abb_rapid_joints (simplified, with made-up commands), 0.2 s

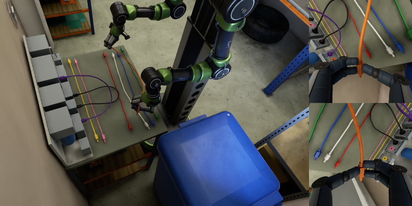R joints -3 -24 128 -16 -109 -35, 355 -222 166, 46 13 -88, 69 57 44, 5, tips 0 -9 126, 12 12 131, -12 13 131. L joints -4 -22 123 -14 -108 -36, 362 207 144, 42 -18 -89, -68 58 -44, 5, tips 0 10 126, 12 -12 130, -12 -12 131. Torso joints 767. Base. Camera 640 678 1084, -33 -42 -84, -89 43 14
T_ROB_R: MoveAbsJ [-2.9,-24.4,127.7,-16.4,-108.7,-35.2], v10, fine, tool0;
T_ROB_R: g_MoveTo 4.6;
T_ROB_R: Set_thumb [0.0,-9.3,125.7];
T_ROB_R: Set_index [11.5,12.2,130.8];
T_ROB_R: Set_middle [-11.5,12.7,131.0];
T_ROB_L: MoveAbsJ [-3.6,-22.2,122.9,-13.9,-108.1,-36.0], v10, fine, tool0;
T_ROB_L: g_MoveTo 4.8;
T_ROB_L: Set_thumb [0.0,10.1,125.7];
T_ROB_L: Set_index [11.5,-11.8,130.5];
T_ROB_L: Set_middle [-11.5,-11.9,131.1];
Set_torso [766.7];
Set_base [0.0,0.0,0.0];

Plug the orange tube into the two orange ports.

T_ROB_R: MoveAbsJ [-14.9,-25.7,132.6,-17.2,-107.7,-34.6], v300, fine, tool0;
T_ROB_R: g_MoveTo 0.0;
T_ROB_R: Set_thumb [0.0,10.7,109.8];
T_ROB_R: Set_index [11.5,-8.2,117.3];
T_ROB_R: Set_middle [-11.5,-8.2,117.3];
T_ROB_L: MoveAbsJ [1.2,-21.9,123.4,-13.5,-104.3,-53.4], v100, fine, tool0;
T_ROB_L: g_MoveTo 0.1;
T_ROB_L: Set_thumb [0.0,-4.1,116.6];
T_ROB_L: Set_index [11.5,2.2,122.3];
T_ROB_L: Set_middle [-11.5,3.1,122.0];
